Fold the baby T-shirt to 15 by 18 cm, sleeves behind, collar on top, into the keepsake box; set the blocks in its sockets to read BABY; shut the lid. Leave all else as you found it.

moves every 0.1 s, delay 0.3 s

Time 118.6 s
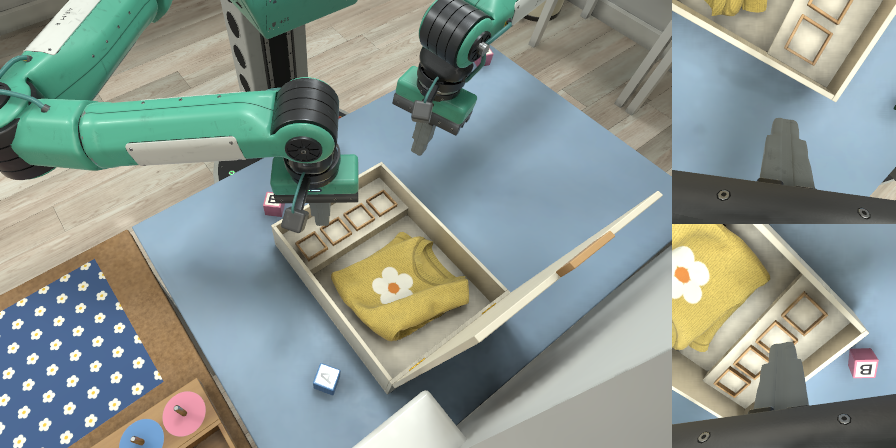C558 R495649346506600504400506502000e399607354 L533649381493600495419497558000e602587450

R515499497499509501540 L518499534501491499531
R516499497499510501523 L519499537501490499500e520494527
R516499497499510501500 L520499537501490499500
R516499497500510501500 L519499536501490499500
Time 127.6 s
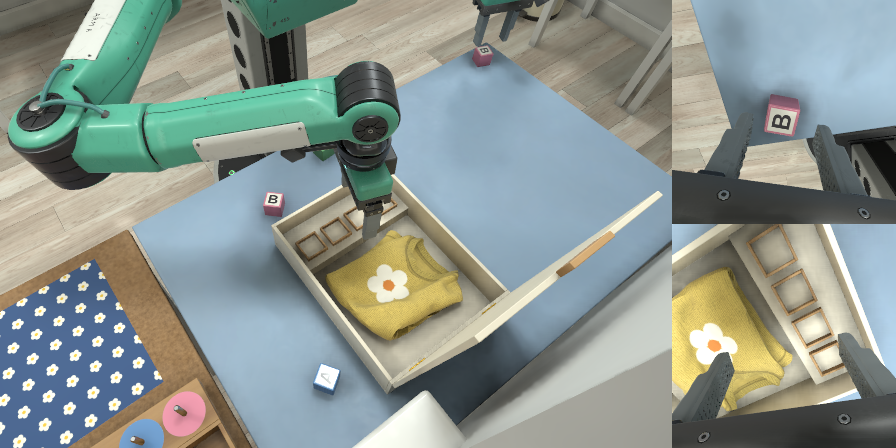C558 R507650352500600500471500596090e415608351 L583662472500600500404500474052e626599554

hold
hold
hold
R499500501
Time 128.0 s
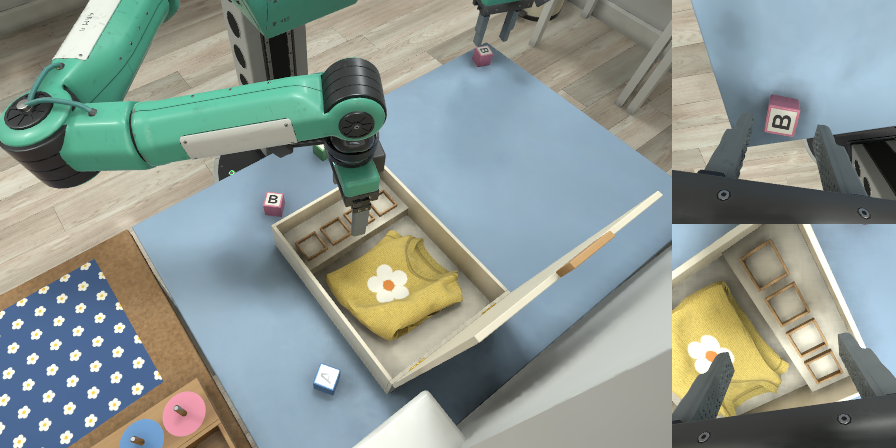C558 R505650353500600500472500596090e412608351 L583662472500600500404500473052e627599554

R500500501
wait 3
R506499499500497500518
R515499497500494500500
R523500495499490499500
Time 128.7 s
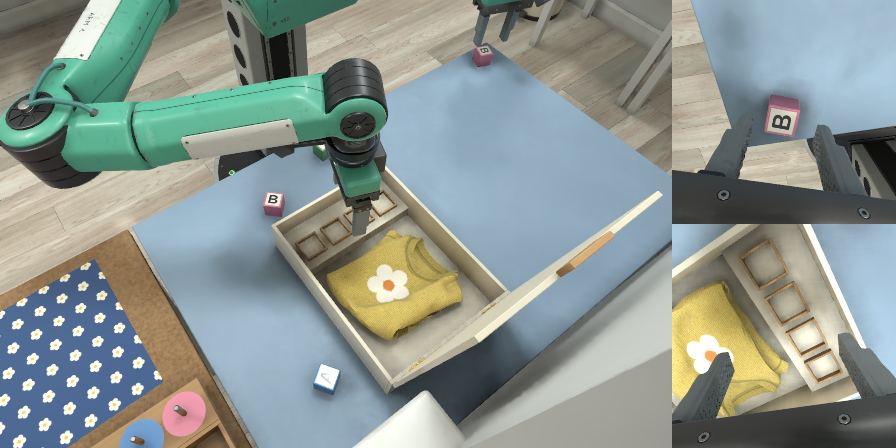C558 R505650353500600500472500596090e412608351 L583662472500600500404500474052e626599554

R528501493499487499500
R529502493499486499500
R527503493498485499500
R524504493498485499500
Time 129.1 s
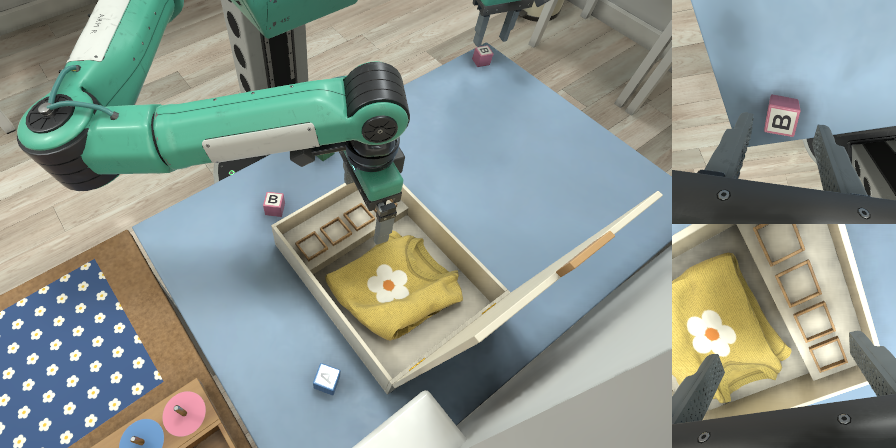C558 R513650351500600500461500592108e418608350 L583662472500600500404500473052e626599554

R522505493499486498500
R521510493499488499500
R519516492499490499500
R515522494499491499500
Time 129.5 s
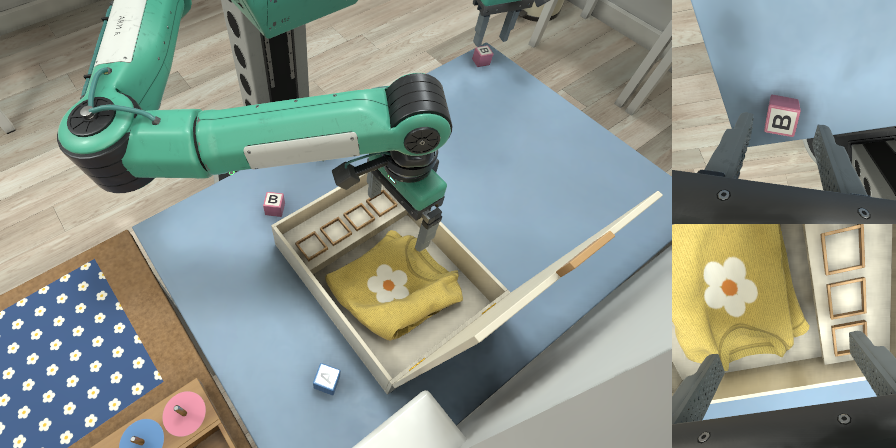C558 R523652348501600498444502582108e430609350 L583662472500600500404500474052e626599554

R508524496499493499500
R503520498
R500515500
R499508501
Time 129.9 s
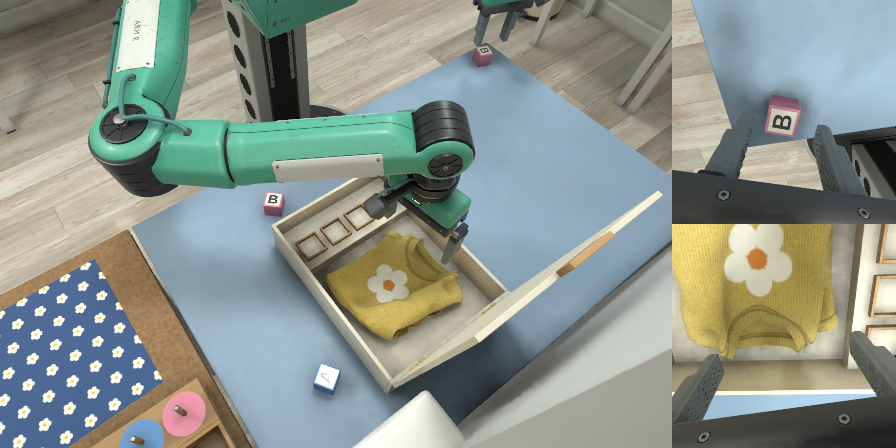C558 R533661345502600498429503571108e437612350 L583662472500600500404500474052e626599554

hold
hold
hold
R499502500
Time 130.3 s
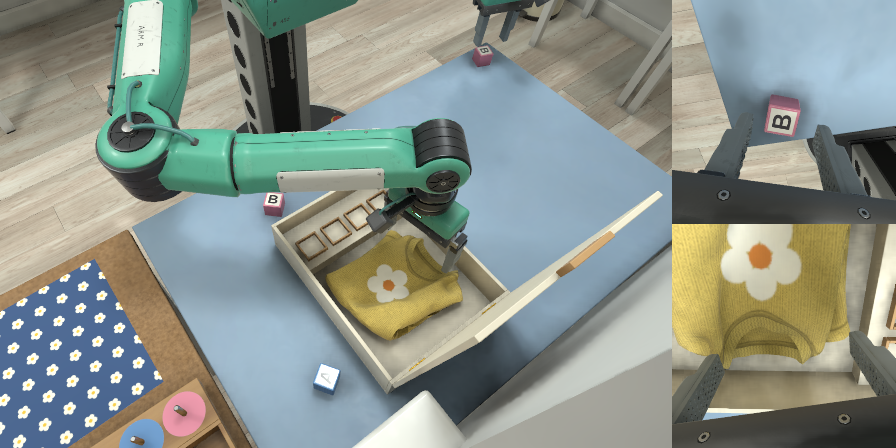C558 R533666345503600497428504570108e438615351 L583662472500600500404500474052e626599554

R499505500
R499508500500499500500
R499509500
R499510500
R499510500499500500500
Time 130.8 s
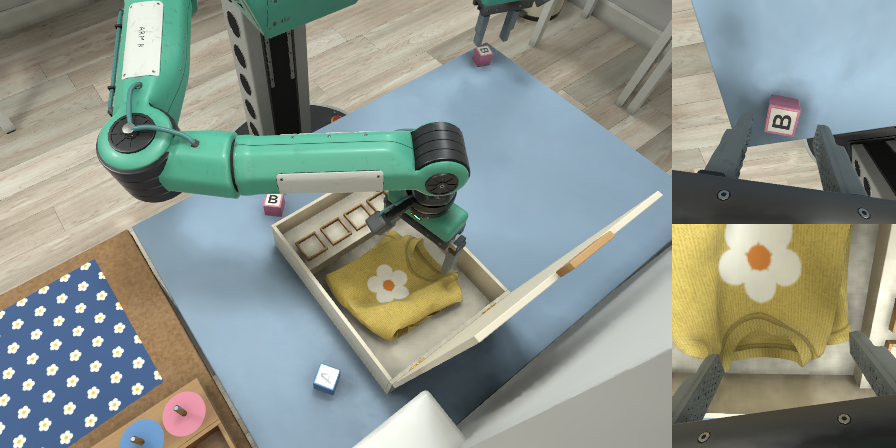C558 R533668345503600497428504570108e438616351 L583662472500600500404500474052e626599554

R499509500
R498506500
R498503500
hold
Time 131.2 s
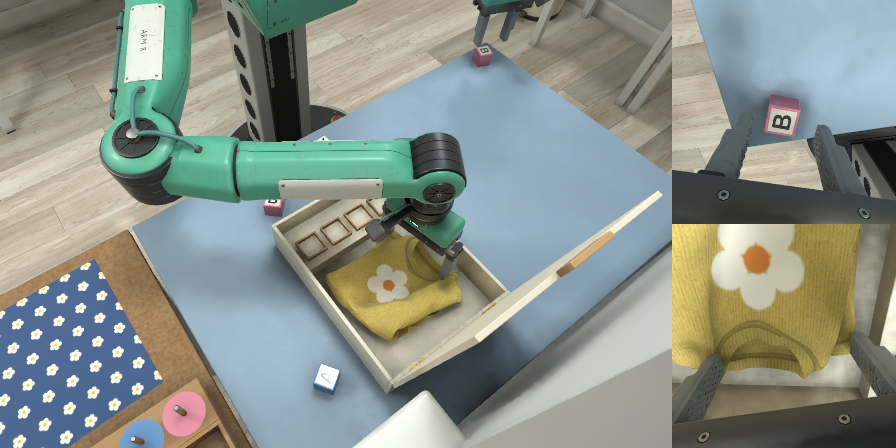C558 R533673345503600497428504569108e438618351 L583662472500600500404500474052e626599554

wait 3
R499500500
R499501500
R499502500
R499502500
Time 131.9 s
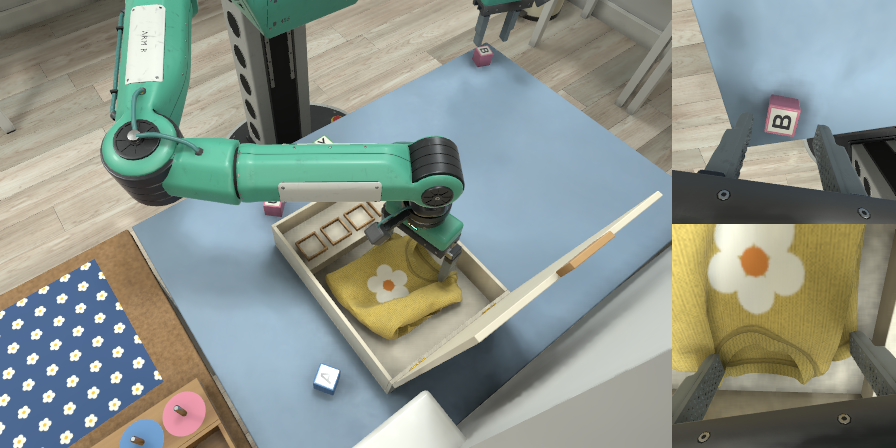C558 R533674345503600497428504569108e438619351 L583662472500600500404500474052e626599554

hold
R499501500
hold
hold
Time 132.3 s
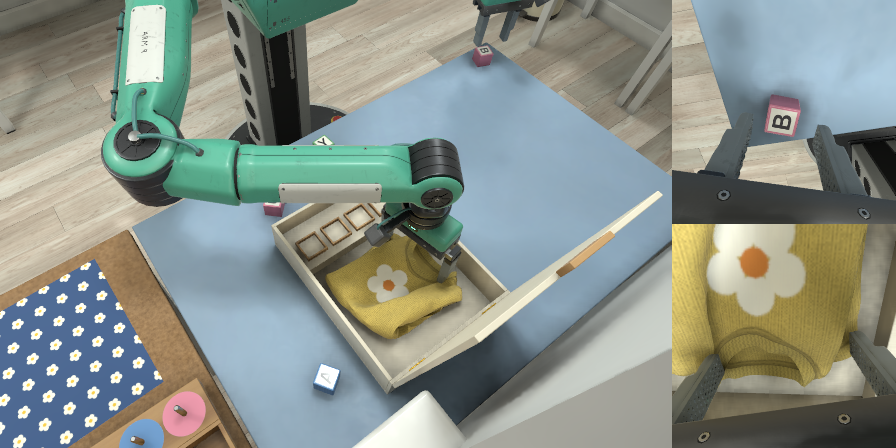C558 R533675344503600497428504569108e438619351 L583662472500600500404500474052e626599554

R499501500500500500492
R500501500
hold
R501501499500500499492
hold
R500501499499500500495
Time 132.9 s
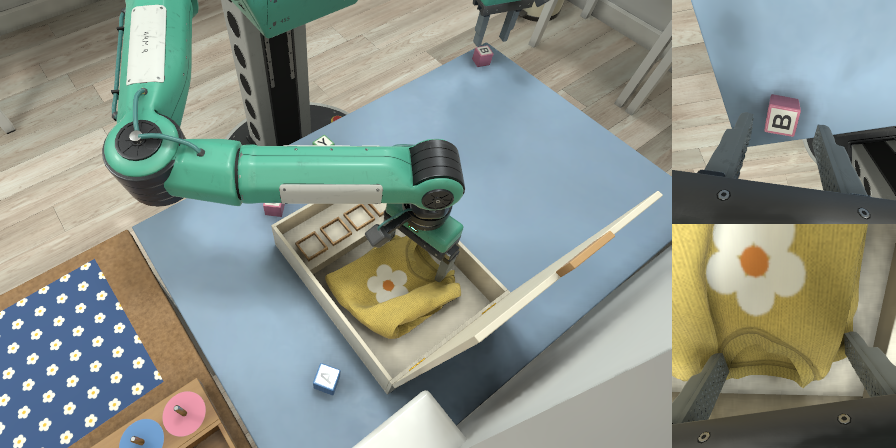C558 R533675344502600497428504569100e438619351 L583662472500600500404500474052e626599554

R500501499
hold
hold
hold
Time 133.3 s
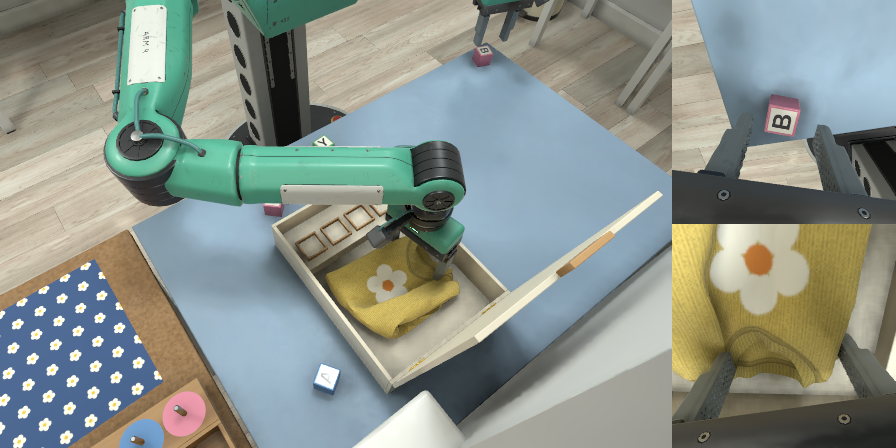C558 R534675344503600497428504569087e439619351 L583662472500600500404500474052e626599554

R499494500500500499500
R500487501
R499479501500500499500
R497473502501501499500
R494470503501504500500
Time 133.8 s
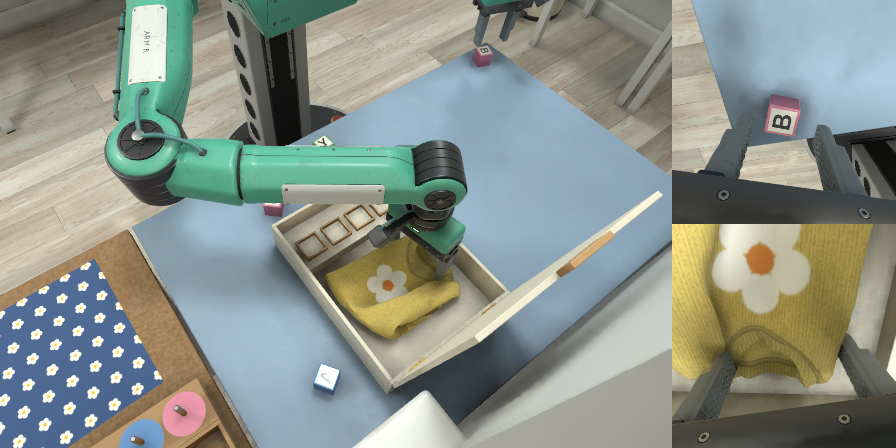C558 R534675344502600497428504569087e439619351 L583662472500600500404500474052e626599554

R490470504502506501500
R486474505502507502500
R483479506502508502500
R481486507501510501500
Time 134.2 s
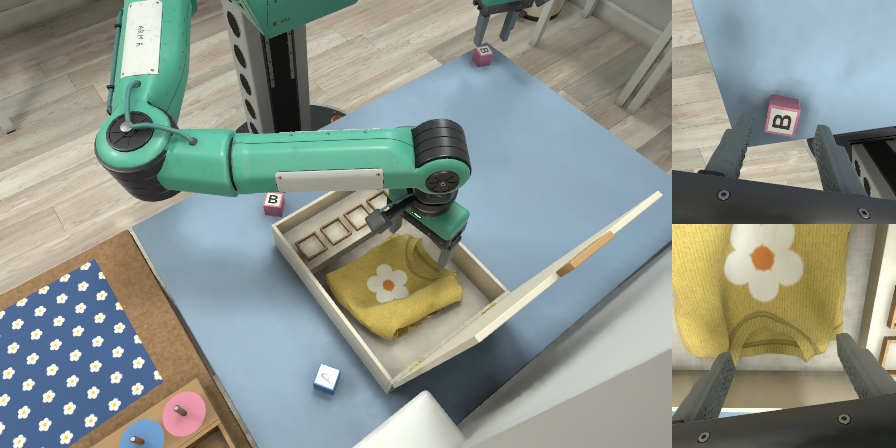C558 R533666344504600498429504570087e437614351 L583662472500600500404500474052e626599554

R480490507501511501500
R479492507501510500500
R478493508500510500500
R476494510500511500500
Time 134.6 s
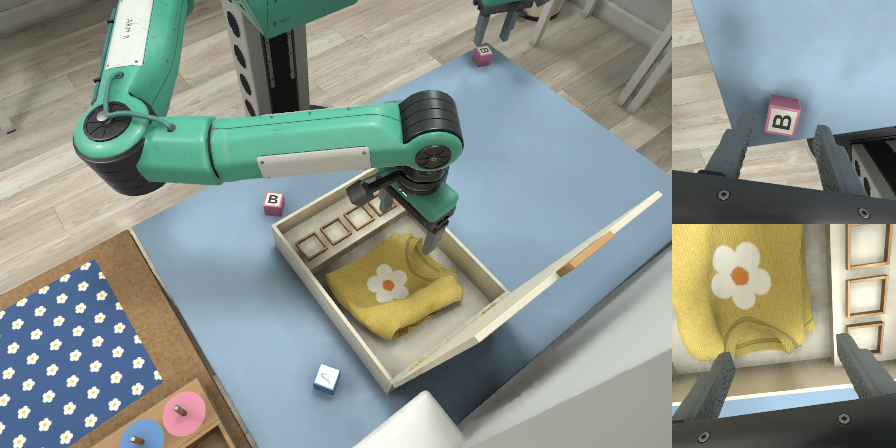C558 R526655347501600500440501580087e432610350 L583662472500600500404500474052e626599554

R474495510500511500500
R472496511500511500500
R470496512501511501500
R468497512501511501500
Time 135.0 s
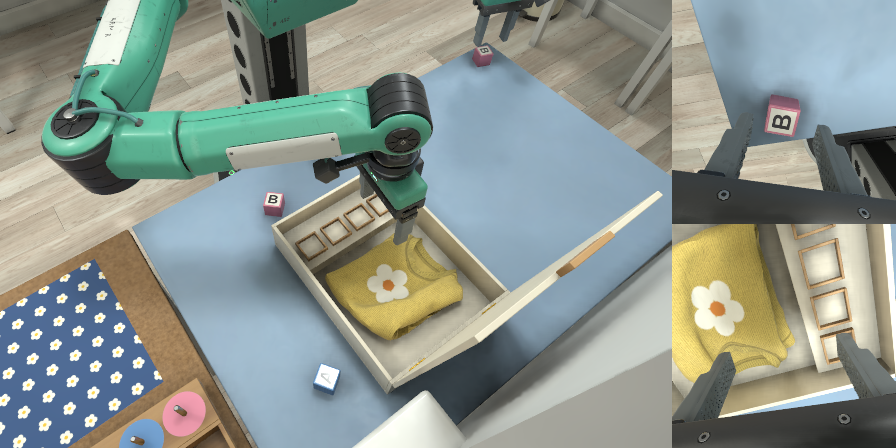C558 R517652350501600500454501589087e423610350 L583662472500600500404500474052e626599554

R468498512500510500500
R473499511500508500500
R480499508500506500500
R489500504
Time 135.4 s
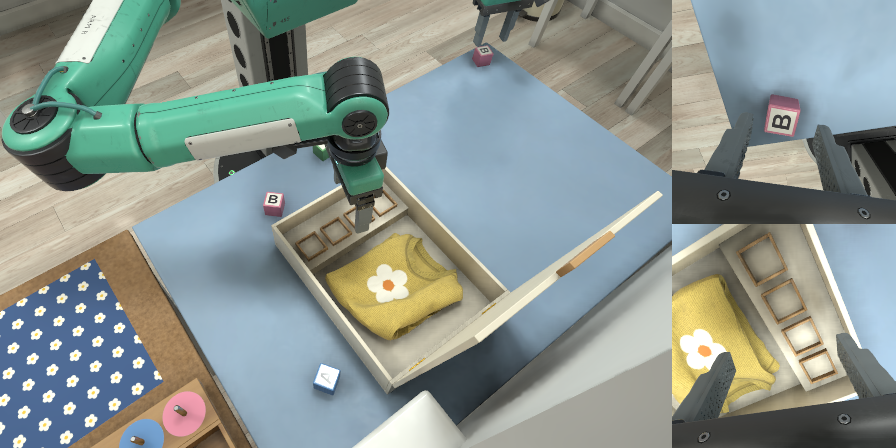C558 R504651355501600500470500595087e411610351 L583662472500600500404500474052e626599554

R496500502
hold
hold
R493499504500503500492
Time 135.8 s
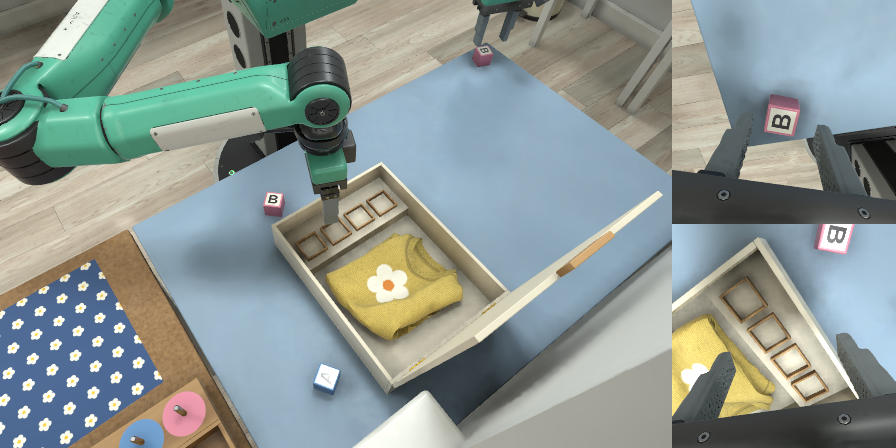C558 R495650358501600500478501598087e402610353 L583662472500600500404500474052e627599554

R485499508500505500500
R478500511501507501492
R474502513501510501492
R474503513500511500492
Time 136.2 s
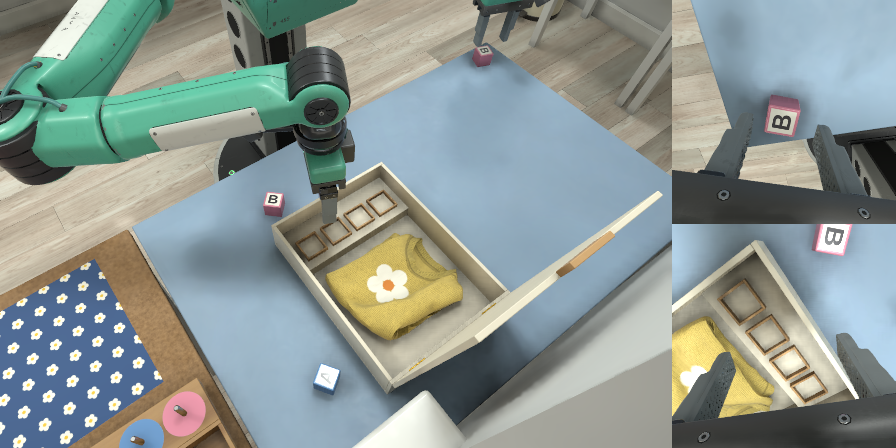C558 R494650359501600500480500598083e401610354 L583662472500600500404500474052e627599554

R476504513500510500492
R479505511500510501492
R481508510500510501492
R483514509500508500493
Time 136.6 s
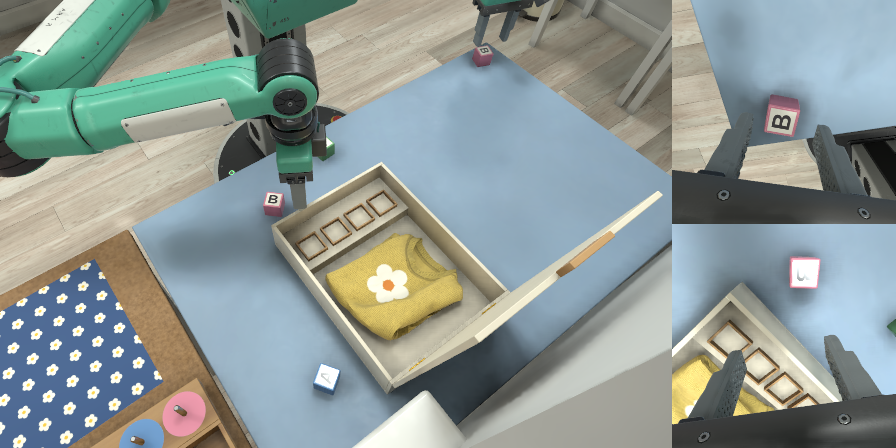C558 R485651364500600500492500600067e391610357 L583662472500600500404500474052e626599554

R485519508500506500500
R489518506500504500500
R493514504500503500500
R496508503
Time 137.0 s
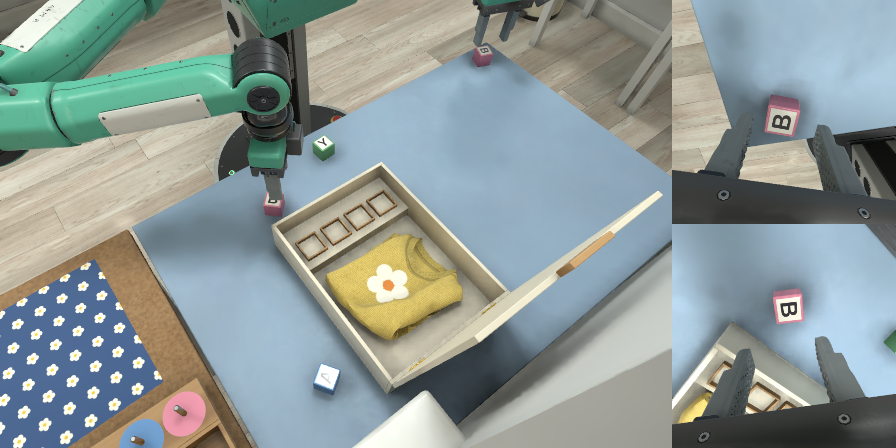C558 R476654368500600500507500600052e383611361 L583662472500600500404500474052e627599554

hold
hold
hold
R500503501e501497499 L499503502
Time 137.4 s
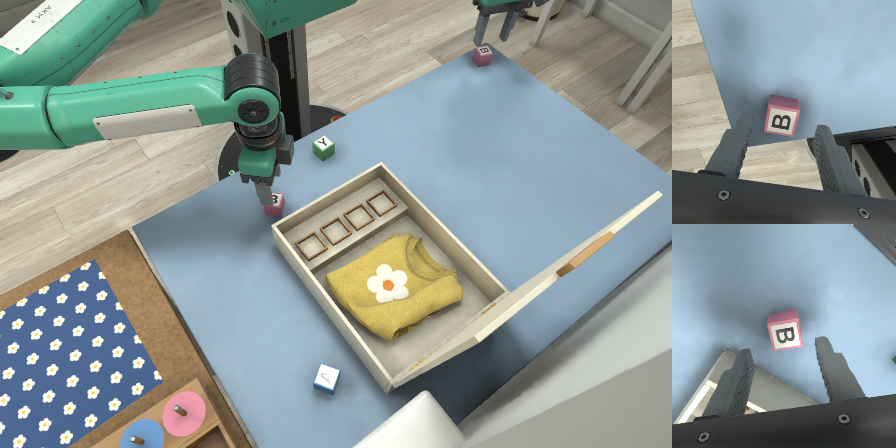C558 R472662370500600500513500599052e379612363 L583662472500600500404500474052e627599554

R500508501 L499507504500501500500
R499513501 L500511504
R499516502 L500515504500501500500
R500517501 L499517504
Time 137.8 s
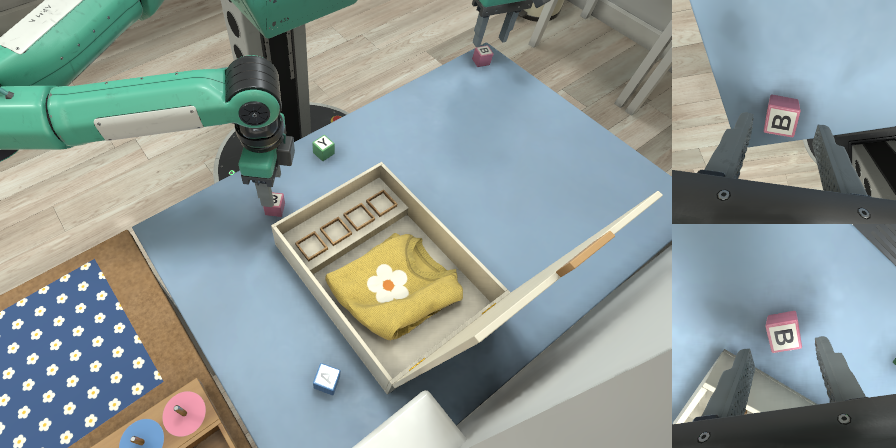C558 R472663371500600500513500599052e379612363 L583664472500600500404500474052e626599554

R500518501500501500500 L499517503
R500514501 L499513502
R499509500 L499509501
R499504501 L499505501
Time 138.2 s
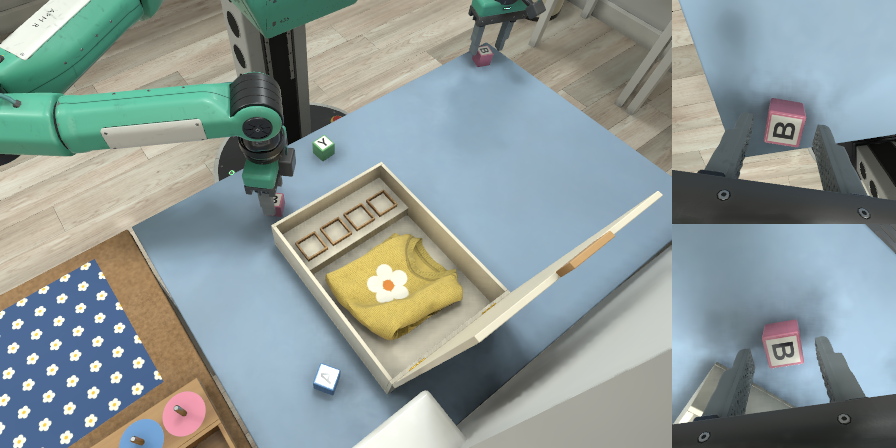C558 R472671371500600500513500599052e379614364 L583670473500600500403500475052e626601555

R499501501
hold
hold
hold
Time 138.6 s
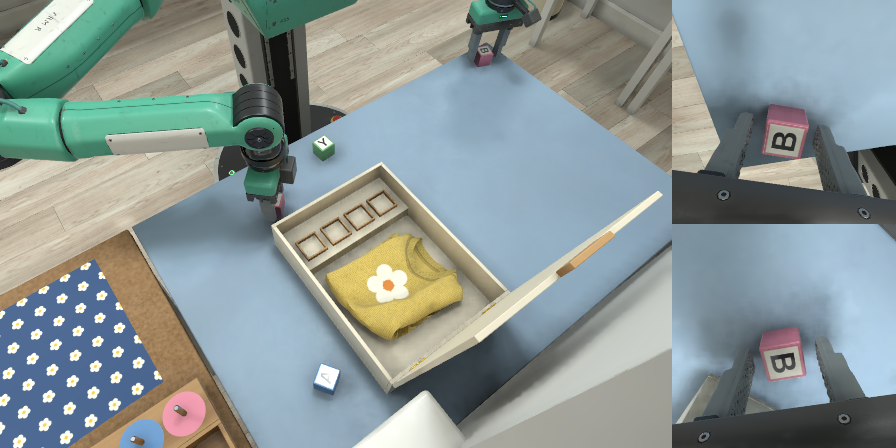C558 R472675371500600500514500599052e379616364 L583674474500600500403500475052e626602554

hold
hold
L500499501
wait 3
R500500501500500500495 L500500501499500499495
hold
R499499500500500500495 L499499501500500500495
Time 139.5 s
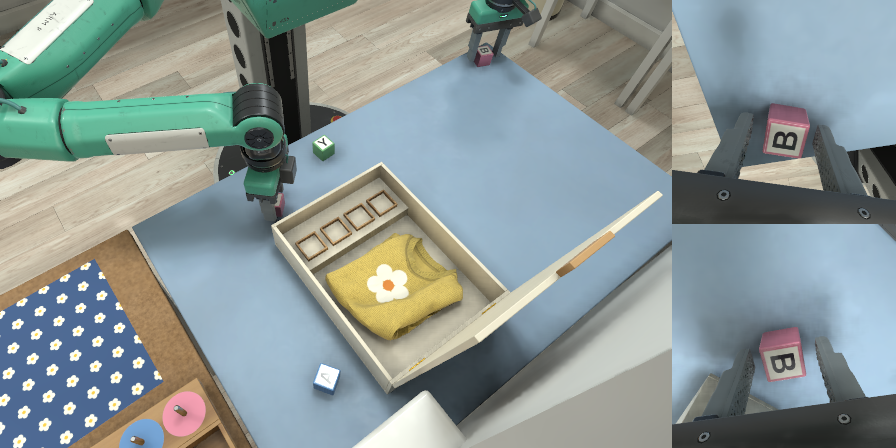C558 R472675371500600500513500599052e379616364 L583674474500600500403500475052e626602555

R499499500 L499499500
R500499500500500500495 L499499500500500500495
R500499501
R499499501500500500495 L500500501500500500495
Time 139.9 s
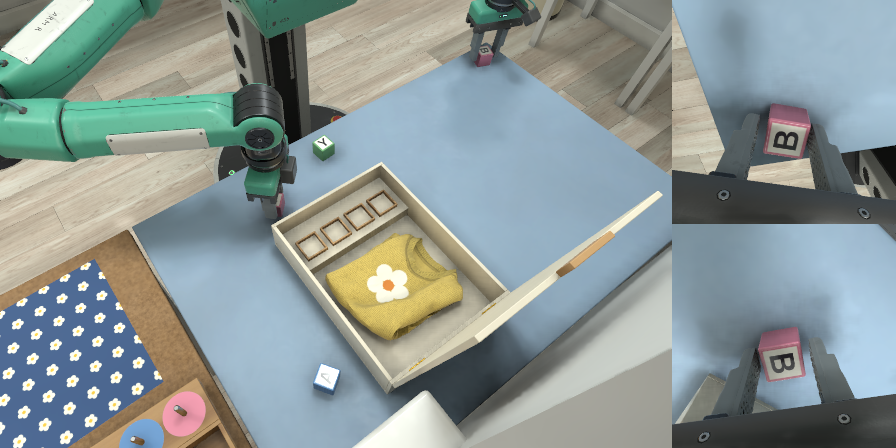C558 R472675371500600501513500599042e379616364 L583674474500600500403500475042e626602555

hold
R500500501499500500495 L499499501500500500495
hold
hold
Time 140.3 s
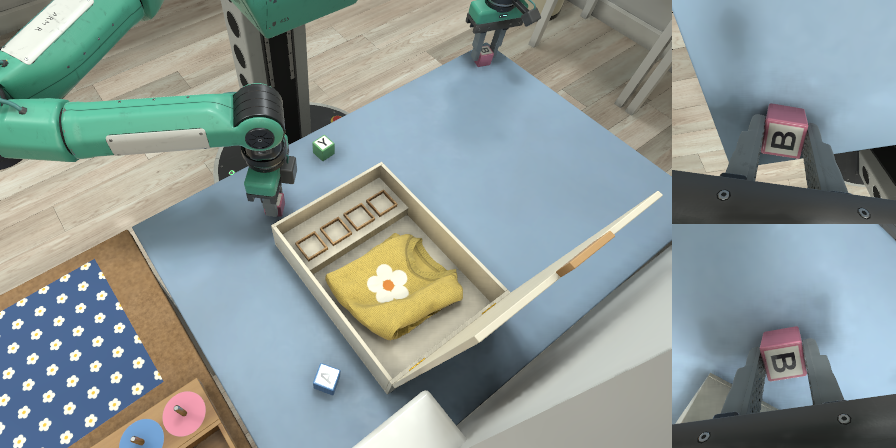C558 R472675371500600501513499599032e379616364 L583674474500600500403500475032e626602555

L500500500500500500505
R499500500500500499495
hold
hold
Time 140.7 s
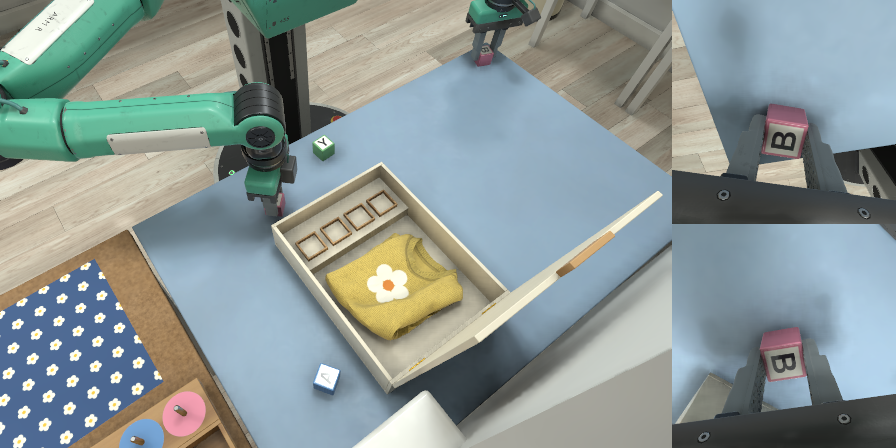C558 R472675371499600500513500599031e379616364 L583674474500600500403500475031e626602555

hold
R500491501501501500500 L499490500
R500481501501503500500 L499481498500501500500
R500476501500505500500 L499477496500502500500
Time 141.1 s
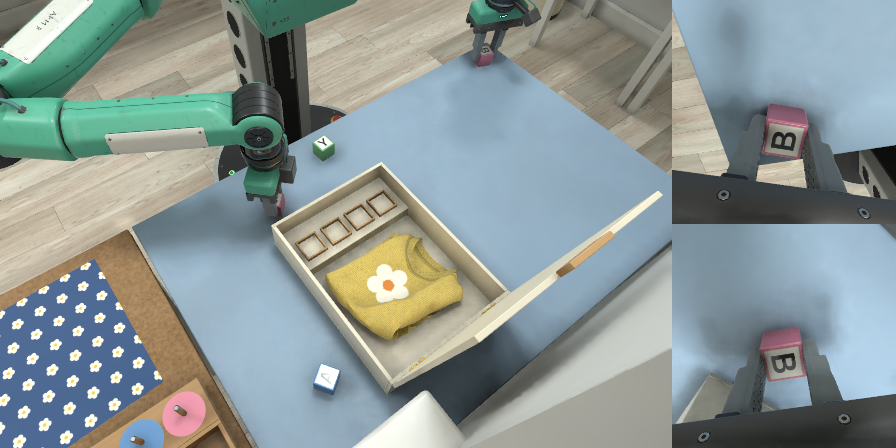C558 R472674371500600500513500599031e379616364 L583674474500600500403500475031e626602555

R501475500500508500500 L498476495500503500500
R502478500500512500500 L497478494500504500500
R502482500500515501500 L496483493500505500500
R502486500500517501500 L495486491500506500500e504490483
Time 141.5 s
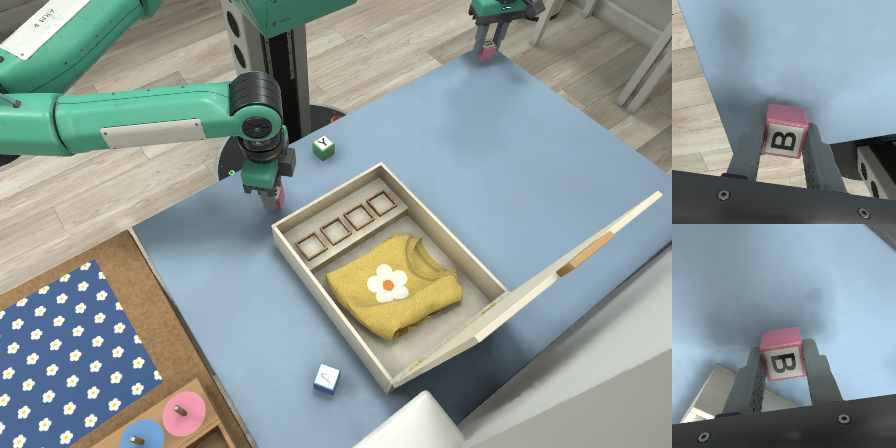C558 R472668371500600500518499598031e379614364 L583668473500600500403500476031e626601555

R503487499500517500500 L495488489500507500500
R503489498500516500500 L494489488500507500500
R504490498500516500500 L494490488500507500500
R504491498500517500500 L494491487500507500500
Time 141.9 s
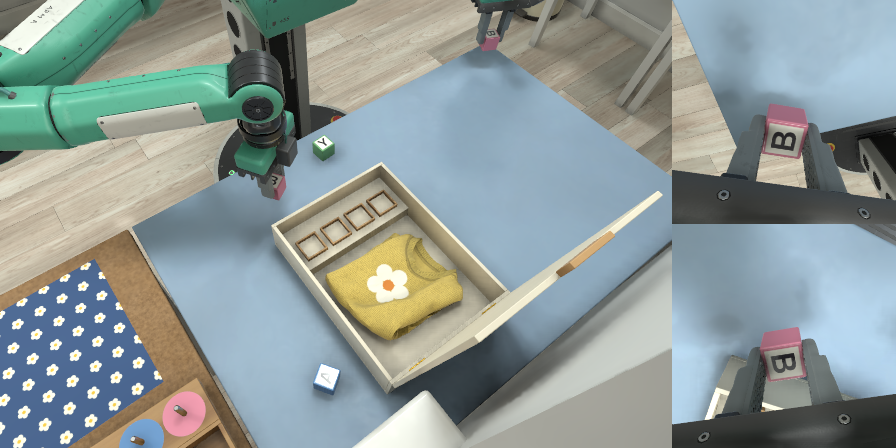C558 R473661371499600501536500593031e381612362 L582661470500600500402500483031e628598550

R504492498500517500500 L493492487500506500500
R504493498499516500500 L493493486499506500500
R504494498499516500500 L493494486499507500500
R504496498500517500500e506496497 L493496486500507500500
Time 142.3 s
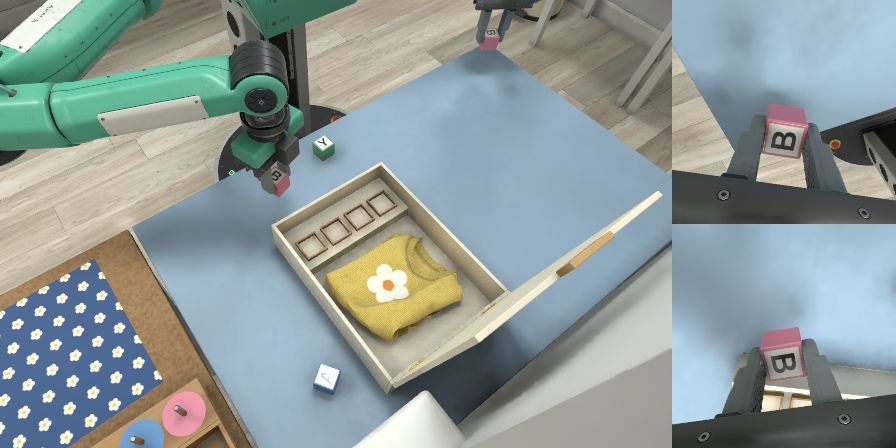C558 R475656370500600501561500579031e383611361 L579656464500600500400500495031e630594541

R505497498500516500500 L493497487500507500500
R505498497500516500500 L493497487500507500500
R505498497500517500500 L493497486500507500500
R505499497500517500500 L493497486500507500500e500493478
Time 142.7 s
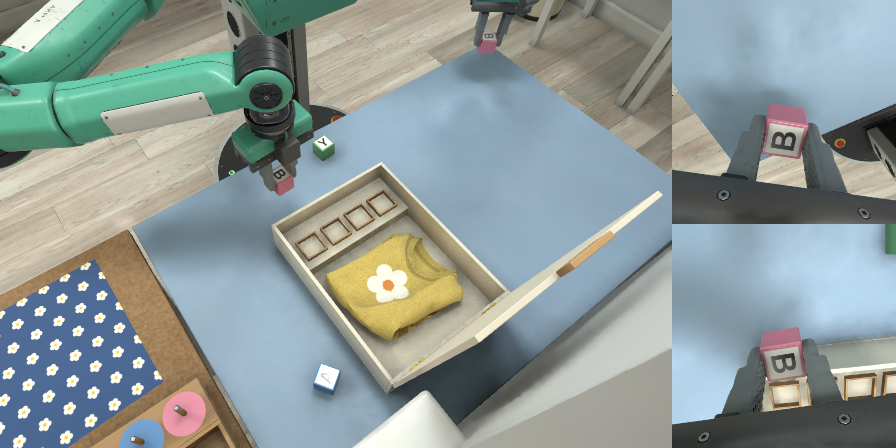C558 R477654368500600500579500561031e385610360 L576654457500600500400500505031e631592532

R506498497500516500500 L493497486499507500500
R506498497500516500500 L493497487499507500500
R506499497500516500500 L493498487500507500500
R506499496500516500500 L493498486500507500500
